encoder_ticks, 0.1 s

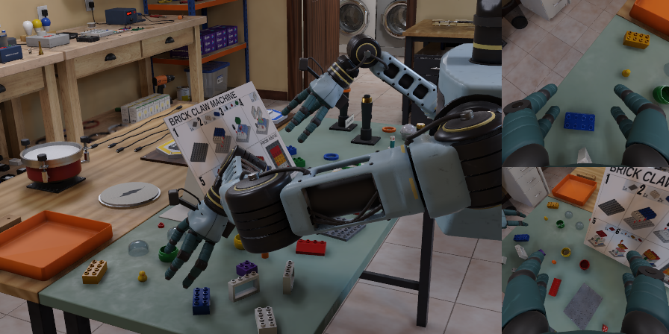R joints -17 50 38 134 -110 82 -90, 440 -360 259, 66 22 -72, 31 -95 0, 112, tips 19 -66 131, 19 66 131, -19 66 131, -19 -66 131. L joints 72 7 -92 77 -142 86 10, 573 20 89, 53 24 -82, 42 -91 1, 79, tips 19 48 131, 19 -47 131, -19 -47 131, -19 47 131. Torso joints 699. Base. Camera 113 983 669, 29 -89 -35, -95 -29 -4
1859,2622,2485,3571,795,2984,1023,112,19,-66,131,19,66,131,-19,66,131,-19,-66,131,2862,2131,1005,2920,429,3031,2157,79,19,48,131,19,-47,131,-19,-47,131,-19,47,131,699,0,0,2048

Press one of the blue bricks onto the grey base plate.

1859,2622,2484,3570,795,2984,1023,112,19,-66,131,19,66,131,-19,66,131,-19,-66,131,2856,2165,989,3001,422,3035,2157,79,19,48,131,19,-48,132,-19,-48,132,-19,48,132,699,0,0,2048
